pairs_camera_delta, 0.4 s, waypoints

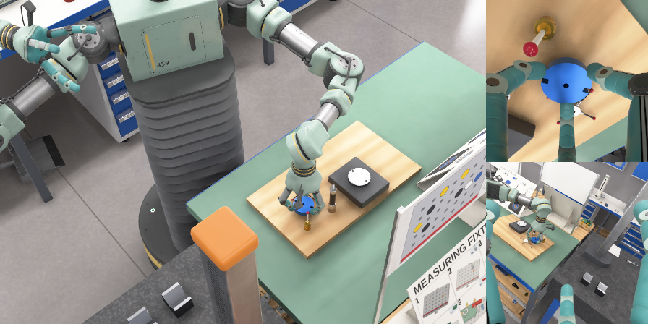R -392 -246 1399, 92 30 -24, -38 82 -43, 142, tips 0 -82 147, 71 41 147, -71 41 147. L 162 111 1622, 7 63 77, -95 28 -15, 50, tips 0 32 146, 29 -17 146, -29 -17 147. Base. Camera 1370, -7 -64 -77

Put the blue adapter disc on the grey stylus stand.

R: position x=+0 y=+0 z=+0 rotation rx=-0.1 ry=+0.0 rz=+0.0 | L: position x=+1 y=-38 z=-43 rotation rx=-2.1 ry=-18.5 rz=-22.4 grip=-14 thumb thumb_x=+0 thumb_y=-16 thumb_z=-5 index index_x=-19 index_y=+11 index_z=-8 middle middle_x=+19 middle_y=+12 middle_z=-8 | base forward=+0 left=+0 turn_left=+0.0
